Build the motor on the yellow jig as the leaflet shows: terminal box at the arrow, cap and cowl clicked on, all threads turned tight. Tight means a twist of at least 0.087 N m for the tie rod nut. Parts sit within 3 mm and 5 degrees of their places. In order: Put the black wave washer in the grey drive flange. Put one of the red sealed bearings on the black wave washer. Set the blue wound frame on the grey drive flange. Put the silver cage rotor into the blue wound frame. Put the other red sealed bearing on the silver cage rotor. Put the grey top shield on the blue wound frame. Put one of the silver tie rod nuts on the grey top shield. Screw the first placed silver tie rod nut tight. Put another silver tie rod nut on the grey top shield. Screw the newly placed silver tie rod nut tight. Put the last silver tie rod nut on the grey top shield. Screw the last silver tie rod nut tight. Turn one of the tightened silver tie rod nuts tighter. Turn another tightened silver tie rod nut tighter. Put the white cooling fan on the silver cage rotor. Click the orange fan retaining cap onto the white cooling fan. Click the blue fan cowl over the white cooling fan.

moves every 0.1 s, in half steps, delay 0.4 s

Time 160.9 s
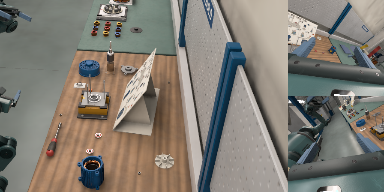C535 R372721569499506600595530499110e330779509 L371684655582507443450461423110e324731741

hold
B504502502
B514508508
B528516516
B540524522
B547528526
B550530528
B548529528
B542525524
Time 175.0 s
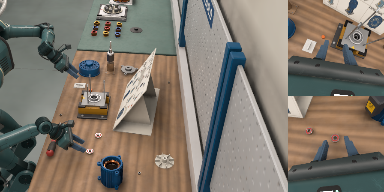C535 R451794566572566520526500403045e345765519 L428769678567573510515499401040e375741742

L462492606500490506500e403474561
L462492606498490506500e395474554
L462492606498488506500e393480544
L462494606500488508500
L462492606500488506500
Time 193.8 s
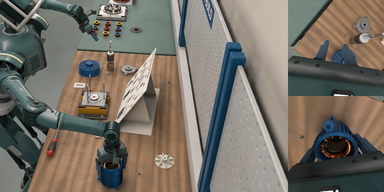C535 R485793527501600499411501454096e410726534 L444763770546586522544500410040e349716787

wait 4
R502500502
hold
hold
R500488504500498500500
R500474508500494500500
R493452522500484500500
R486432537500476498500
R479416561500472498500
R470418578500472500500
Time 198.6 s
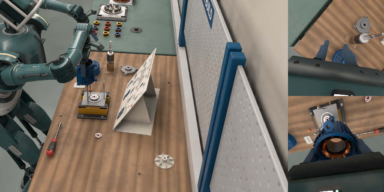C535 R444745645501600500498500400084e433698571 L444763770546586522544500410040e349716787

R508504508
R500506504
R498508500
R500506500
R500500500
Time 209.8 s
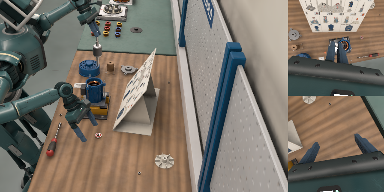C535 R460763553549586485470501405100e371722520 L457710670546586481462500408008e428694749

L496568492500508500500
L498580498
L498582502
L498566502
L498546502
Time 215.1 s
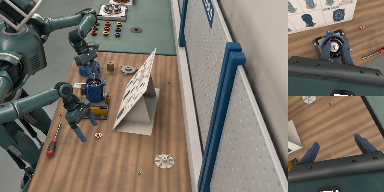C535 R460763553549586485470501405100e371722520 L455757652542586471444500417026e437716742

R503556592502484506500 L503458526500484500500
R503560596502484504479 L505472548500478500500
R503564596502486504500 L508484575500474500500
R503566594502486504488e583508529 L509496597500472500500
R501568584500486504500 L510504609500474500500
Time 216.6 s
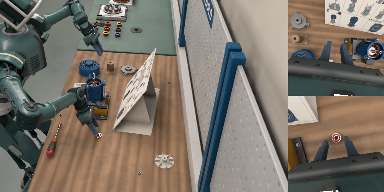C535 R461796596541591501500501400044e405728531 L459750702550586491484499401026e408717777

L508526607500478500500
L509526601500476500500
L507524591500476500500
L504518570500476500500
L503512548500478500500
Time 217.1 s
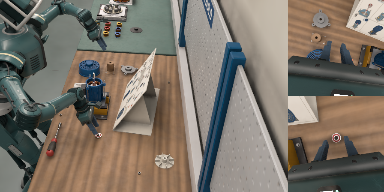C535 R461796596541591501500501400044e405728531 L462758733551586501503499400026e382722788

L502508532502482500500
L501506520502486500500
L499502510500492500500
hold
hold
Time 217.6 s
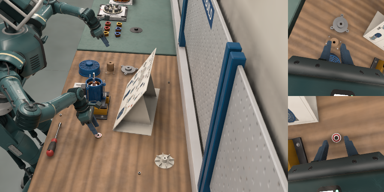C535 R461796596541591501500501400044e405728531 L463762751550586510522499403026e375723789

L502500500
R500502500
R506514500
R514528501
R516534501
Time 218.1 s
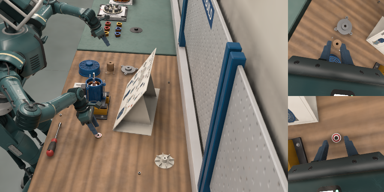C535 R461796596541591501500501400044e405728531 L463763754549586514529499404026e375723789

R514530501
R512526501
R508522500498500500500
R504512498e508500506
R502504500e504496502
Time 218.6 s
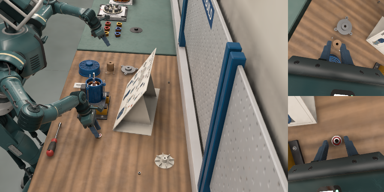C535 R464801596541591501500501400044e407730532 L464763754549586514528499404026e375723789

Re502494500
R500500500500500500473
hold
hold
hold
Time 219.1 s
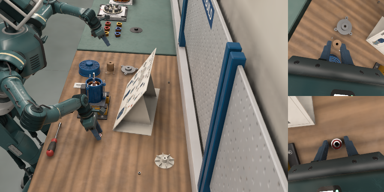C535 R465805597541591500500500400044e409731534 L464763754549586514528499404026e375722789

hold
R500500500
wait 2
R500488502
R498474506500496500500
R495458516500490500500
R493448526500484500500
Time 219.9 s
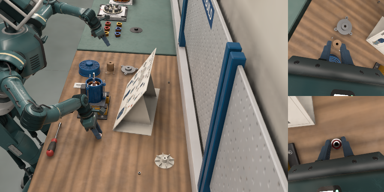C535 R465805596541591500500500400030e409731534 L464763754549586514528499404026e375723789

R490432541500482500500
R483422553500482500500
R481418563500482500500e527464520 Le500502500
R480420565500482502500e533458526
R480422569500484502500
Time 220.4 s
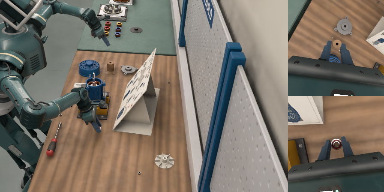C535 R464793602541591504509500400030e409726533 L464763754549586514528499404026e375723789

R478422571500484500500
R478424571500484500500
R478426573500484500500
R476428575500484500500
R476430575502484500500e531450554
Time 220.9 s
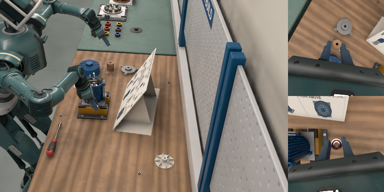C535 R459774617540591510523500403030e416719539 L464763754549586514528499404026e375722789

R476434575502482500500e529454558
R478440575500480500500e529462560
R480456567500478500500e523474551
R483474555500478500500
R488490537502482500500
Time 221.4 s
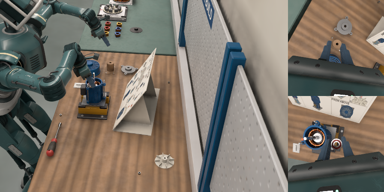C535 R452753638538591516539500408030e427705554 L464763754549586514528499404026e375723789

R493500522502488500500
R497504510500492500500
hold
R500500500
hold
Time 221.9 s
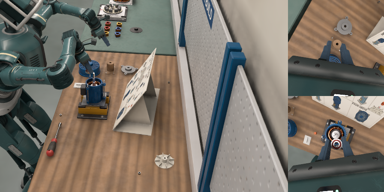C535 R448747650535591522553500415030e431701563 L464763754549586514528499404026e375723789

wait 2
R514502509
R527506518
R531512520502500502500
R525516515
R514518507
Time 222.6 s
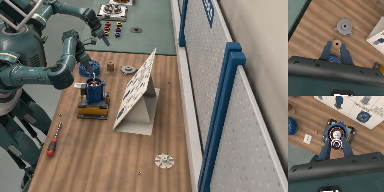C535 R448747651535591522555499416030e431702564 L464763754549586514528499404026e375723789

R504522502
R500530500
R500534500
R500530500
R498522500
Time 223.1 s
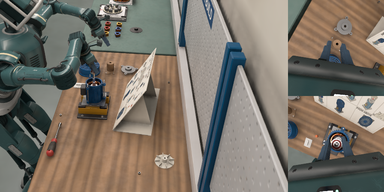C535 R454751655534591523555501416030e434704567 L464763754549586514528499404026e375723789

R498518500
R500514500
hold
R500502500
hold
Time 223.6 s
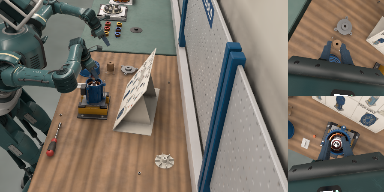C535 R454758655534591523555501416030e435708567 L464763754549586514528499404026e375723789

hold
R500506500
R500512500
R500514500
R500514500
R500512500
R500512500
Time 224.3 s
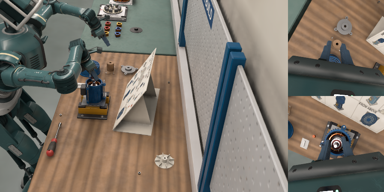C535 R454760655534591523555501416030e435710567 L464763754549586514528499404026e375723789

hold
hold
hold
R500500500500500500500
hold
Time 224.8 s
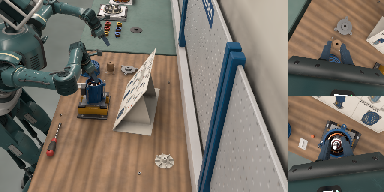C535 R454763655535591523555500416030e435711567 L464763754549586514528499404026e375723789

hold
hold
R500500500500500500514
hold
hold
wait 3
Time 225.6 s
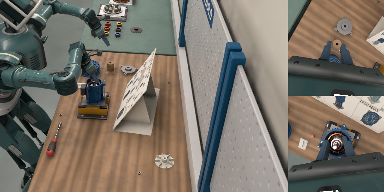C535 R454763655535591523555500416041e435711567 L464763754549586514528499404026e375723789

R500484500 L506504498500504500500
R500466500 L514512499500510500507
R500442500 L528524500500516500500
R500428498500502500500 L542536498500520500517
R502434492500508500500 L556550497500522500500
R503454480500516500500 L566560498500522500510
R505470454500522498500 L570564498500520500500
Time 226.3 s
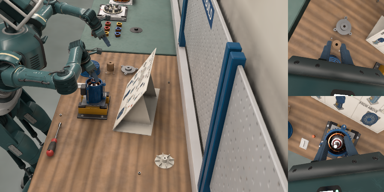C535 R454760655535591523555500416044e435710567 L465764754549586512525499403026e376723789

R506482428502526496500 L570566498500520498504
R505494406502528496500 L562564497500522498500
R506504392500528498500e448508417 L550560499500522498500
R506510386500524498500e439514415 L532544500500518500500
R506514386500522498500e432522416 L518528499500512500500
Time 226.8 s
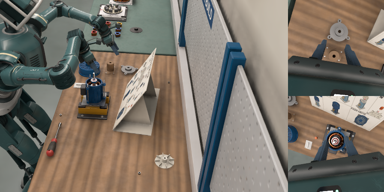C535 R455745648538590519544500410044e430703561 L482779754550587502505500400056e389727786

R506518388500520498500e428526424 L508512498
R506522388500520498500 L502506500500502498500
R506524388500520498500 L500500500
R506524388498520498500
R506524388498518498500
